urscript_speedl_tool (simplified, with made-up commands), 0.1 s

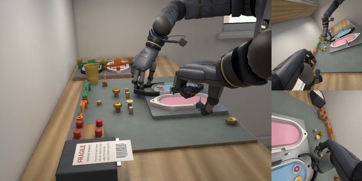R 25 297 904, -6 97 22, -66 13 -74, 34, tips 15 22 124, 24 72 125, 6 71 125, -10 40 66, -22 39 60. L 112 214 513, -22 91 34, 50 40 -76, 13, tips 17 -27 106, 18 -66 107, 6 -44 74, -10 -40 66, -21 -39 60. Base. Camera 360, -1 33 94, 100 3 0

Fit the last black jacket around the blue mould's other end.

right: speedl(in_tool([-0.064, 0.006, 0.000, 0.53, 0.59, 1.10]), a=5)
right: rq_move(164)
right: set_thumb([0.000, 0.000, 0.000])
right: set_index([0.000, 0.000, 0.000])
right: set_middle([0.000, 0.000, 0.000])
right: set_ring([0.000, 0.000, 0.000])
right: set_little([0.000, 0.000, 0.000])
left: speedl(in_tool([0.000, 0.000, 0.000, 0.00, 0.00, 0.00]), a=5)
left: rq_move(219)
left: set_thumb([0.000, 0.000, 0.000])
left: set_index([0.000, 0.000, 0.000])
left: set_middle([0.000, 0.000, 0.000])
left: set_ring([0.000, 0.000, 0.000])
left: set_little([0.000, 0.000, 0.000])
set_base([0.000, 0.000, 0.00])
